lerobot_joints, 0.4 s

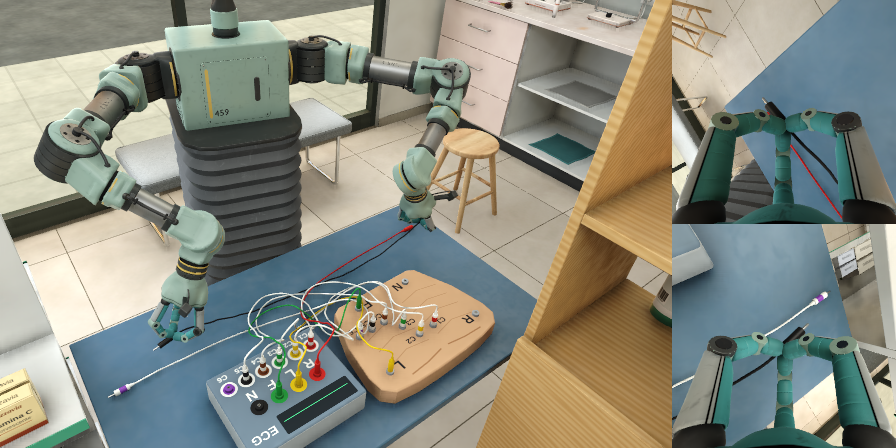R joints 94 29 -126 97 -139 90 1, 548 -266 81, 23 -41 -89, -67 -72 16, 1, tips 0 -9 132, 6 3 129, -8 6 132. L joints 92 58 -125 110 -136 106 28, 358 433 72, -27 40 -88, 96 17 -22, 1, tips 0 10 132, 6 -3 129, -8 -6 132. Torso joints 415. Base. Camera 1313 -240 929, -73 32 -61, 37 93 4
{"right_j1.pos": 94.4, "right_j2.pos": 28.9, "right_j3.pos": -125.7, "right_j4.pos": 97.1, "right_j5.pos": -139.0, "right_j6.pos": 89.6, "right_j7.pos": 0.9, "right_grip.pos": 1, "right_thumb_x.pos": 0.0, "right_thumb_y.pos": -9.3, "right_thumb_z.pos": 132.3, "right_index_x.pos": 5.7, "right_index_y.pos": 3.4, "right_index_z.pos": 129.0, "right_middle_x.pos": -8.3, "right_middle_y.pos": 6.1, "right_middle_z.pos": 132.3, "left_j1.pos": 92.2, "left_j2.pos": 57.9, "left_j3.pos": -124.6, "left_j4.pos": 109.9, "left_j5.pos": -135.6, "left_j6.pos": 105.9, "left_j7.pos": 28.4, "left_grip.pos": 1, "left_thumb_x.pos": 0.0, "left_thumb_y.pos": 9.6, "left_thumb_z.pos": 131.8, "left_index_x.pos": 5.7, "left_index_y.pos": -3.1, "left_index_z.pos": 129.1, "left_middle_x.pos": -7.9, "left_middle_y.pos": -6.0, "left_middle_z.pos": 132.1, "t1.pos": 414.5, "forward.pos": 0.0, "left.pos": 0.0, "turn_left.pos": 0.0}

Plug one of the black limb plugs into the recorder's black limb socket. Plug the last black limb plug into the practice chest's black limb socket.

{"right_j1.pos": 93.1, "right_j2.pos": 31.0, "right_j3.pos": -115.0, "right_j4.pos": 88.3, "right_j5.pos": -130.0, "right_j6.pos": 86.6, "right_j7.pos": 3.9, "right_grip.pos": 0, "right_thumb_x.pos": 0.0, "right_thumb_y.pos": -4.3, "right_thumb_z.pos": 128.9, "right_index_x.pos": 3.7, "right_index_y.pos": 1.9, "right_index_z.pos": 127.8, "right_middle_x.pos": -1.2, "right_middle_y.pos": 0.6, "right_middle_z.pos": 126.3, "left_j1.pos": 93.1, "left_j2.pos": 61.4, "left_j3.pos": -116.1, "left_j4.pos": 111.2, "left_j5.pos": -131.7, "left_j6.pos": 101.8, "left_j7.pos": 35.1, "left_grip.pos": 0, "left_thumb_x.pos": 0.0, "left_thumb_y.pos": 5.4, "left_thumb_z.pos": 128.8, "left_index_x.pos": 2.8, "left_index_y.pos": -1.1, "left_index_z.pos": 127.1, "left_middle_x.pos": -1.4, "left_middle_y.pos": -1.0, "left_middle_z.pos": 127.0, "t1.pos": 414.5, "forward.pos": 0.0, "left.pos": -0.1, "turn_left.pos": 0.0}
